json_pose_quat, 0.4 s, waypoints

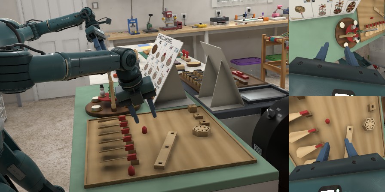R 538 -245 100, 27 26 -93, 96 -10 25, 46. L 434 381 213, 25 -51 -82, -44 -82 37, 48. Base. Camera 429 -1167 450, 12 95 -29, 99 -14 -8
{"right": {"position": [0.538, -0.245, 0.100], "rotation": [0.005, -0.715, -0.672, -0.191], "gripper": 0.046}, "left": {"position": [0.434, 0.381, 0.213], "rotation": [0.235, 0.936, -0.191, 0.179], "gripper": 0.048}, "base": [0.000, 0.000, 0.000]}

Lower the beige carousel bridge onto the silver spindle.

{"right": {"position": [0.579, -0.319, 0.077], "rotation": [0.093, -0.819, -0.547, -0.146]}, "left": {"position": [0.433, 0.382, 0.213]}}
